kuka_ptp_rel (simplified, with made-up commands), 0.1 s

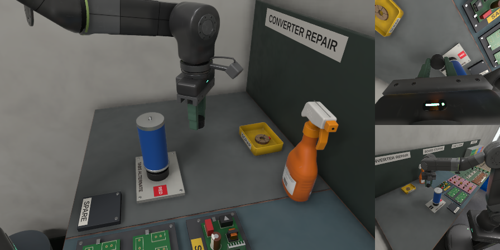R joints 11 38 64 0 78 -117, 606 -175 1099, 0 0 -100, -96 -28 0, 34. Torso joints 498. Base. Camera 212 -501 1434, 61 56 -56, 66 -75 -4

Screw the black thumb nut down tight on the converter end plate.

PTP_REL {A1 -0.62, A2 -2.68, A3 1.13, A4 0.08, A5 1.40, A6 -8.35}
GRIP(23.9)
